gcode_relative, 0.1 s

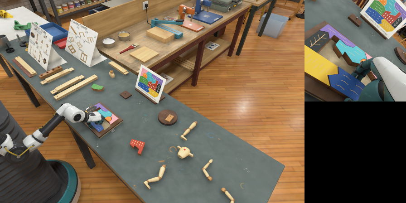R 487 -330 912, 0 1 -100, 100 0 0, 44, tips 16 19 124, 24 77 126, 6 77 126, -10 43 56, -22 42 51. Base. Camera 178 -1117 1887, 51 49 -71, 70 -72 0

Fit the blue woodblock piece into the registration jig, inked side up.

G91 G1 X0.3 Y-0.3 Z1.6 A0.0 B0.0 C0.0 S57.2
M100 (thumb) -0.8 -2.0 -0.1
M100 (ring) 1.0 -2.0 1.0
M100 (little) 0.5 -2.5 2.5
